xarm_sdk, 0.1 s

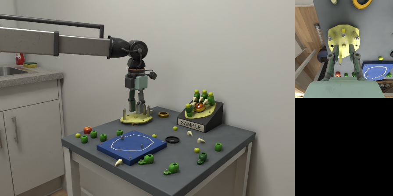R 710 -392 50, 0 0 -100, 1 -100 0, 30. Base. Camera 0 -1083 366, 72 64 -27, 67 -74 1
arm.set_servo_cartesian([710.1, -392.5, 50.0, 179.9, 0.1, 0.7])
arm.set_gripper_position(262)
base.move(0.0, 0.0, 0.0)

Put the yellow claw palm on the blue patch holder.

arm.set_servo_cartesian([707.8, -392.5, 41.0, 179.9, 0.1, 0.2])
base.move(-0.1, 0.0, 0.0)
